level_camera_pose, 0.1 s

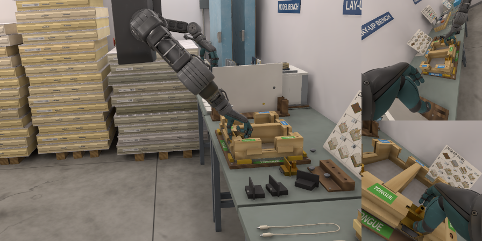R 228 561 1520, 1 100 1, 100 -1 5, 49, tips 15 15 124, 24 79 125, 6 79 125, -10 40 66. L 140 312 2056, 0 100 0, -76 0 65, 53, tips 15 -13 124, 23 -80 125, 6 -81 126, -10 -40 66. Base. Camera 657, -2 30 95, 100 6 0
R557640630501600501600499505049t500500500i500500500m500500500r500500500 L535578764500600500424500565053t500500500i500500500m500500500r500500500 B500500500

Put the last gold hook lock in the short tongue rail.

R557638630501600501600499505049 L535578764500600500424500565052
